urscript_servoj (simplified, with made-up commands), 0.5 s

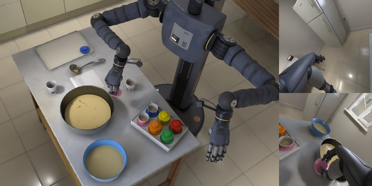R joints 63 43 -69 121 44 -80 56, 505 -102 158, 0 0 -100, 96 29 0, 21, tips 15 27 124, 24 63 126, 6 64 125, -10 43 57, -22 41 52. L joints 107 76 -89 100 -113 86 -127, 539 472 336, 0 0 -100, -85 -52 0, 96, tips 15 12 123, 21 -106 124, 4 -106 125, -13 -107 122, -28 -104 102. Torso joints 656. Base. Camera 1254 585 1522, -48 -34 -80, -66 75 8
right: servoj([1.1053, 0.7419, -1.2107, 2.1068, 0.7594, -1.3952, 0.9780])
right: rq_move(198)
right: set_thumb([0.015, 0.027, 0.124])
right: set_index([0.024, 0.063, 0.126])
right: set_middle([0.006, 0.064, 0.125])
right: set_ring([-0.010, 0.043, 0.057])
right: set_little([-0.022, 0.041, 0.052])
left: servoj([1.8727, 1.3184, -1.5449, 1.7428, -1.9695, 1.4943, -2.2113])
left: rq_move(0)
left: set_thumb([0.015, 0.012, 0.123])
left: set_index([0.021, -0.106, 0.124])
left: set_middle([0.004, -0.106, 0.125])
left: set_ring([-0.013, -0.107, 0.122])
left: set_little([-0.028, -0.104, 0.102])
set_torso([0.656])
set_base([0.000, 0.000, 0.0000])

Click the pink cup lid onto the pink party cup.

right: servoj([1.1156, 0.4108, -1.3064, 1.9638, 0.6588, -1.4440, 1.0136])
right: rq_move(238)
right: set_thumb([0.016, 0.035, 0.123])
right: set_index([0.023, 0.058, 0.125])
right: set_middle([0.006, 0.061, 0.124])
right: set_ring([-0.010, 0.042, 0.057])
right: set_little([-0.021, 0.041, 0.053])
left: servoj([1.8717, 1.3192, -1.5453, 1.7433, -1.9691, 1.4926, -2.2107])
set_base([0.000, 0.000, 0.0002])
